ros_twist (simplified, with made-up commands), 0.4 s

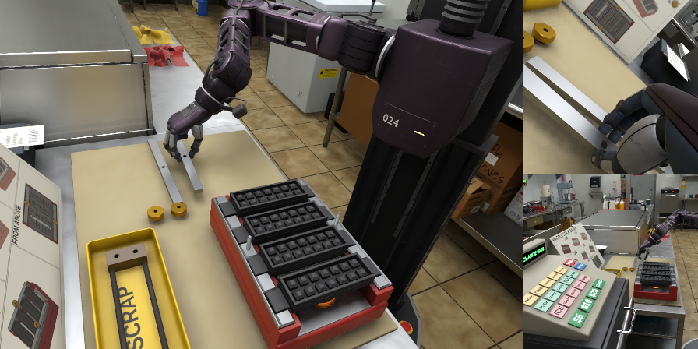R 424 -326 42, 3 -1 -100, 93 -37 4, 14, tips 13 26 104, 20 52 105, 5 52 105, -8 33 50, -18 33 45. Base. Camera 797 207 484, -62 -51 -60, -70 71 11

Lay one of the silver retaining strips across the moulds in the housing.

twist: {linear: {x: 0.007, y: 0.016, z: 0.051}, angular: {x: 0.00, y: 0.00, z: 0.00}}
gripper: {position: 0.000}
thumb: {thumb_x: 0.000, thumb_y: 0.000, thumb_z: 0.000}
index: {index_x: 0.000, index_y: 0.000, index_z: 0.000}
middle: {middle_x: 0.000, middle_y: 0.000, middle_z: 0.000}
ring: {ring_x: 0.000, ring_y: 0.002, ring_z: -0.004}
little: {little_x: -0.001, little_y: 0.003, little_z: -0.001}
cmd_vel: {linear: {x: 0.000, y: 0.000}, angular: {z: 0.000}}
